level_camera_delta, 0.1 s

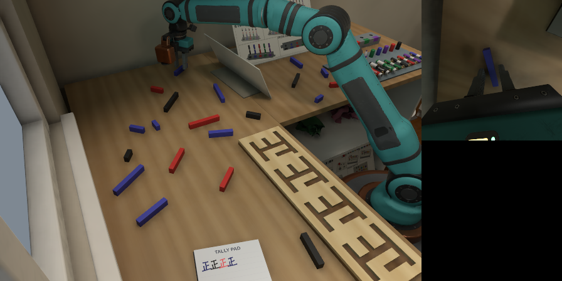R -130 614 1189, 0 100 0, 89 0 -46, 30. Base. Camera 644, 0 66 75, 100 1 0

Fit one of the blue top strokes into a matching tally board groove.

R500506500 B500500500
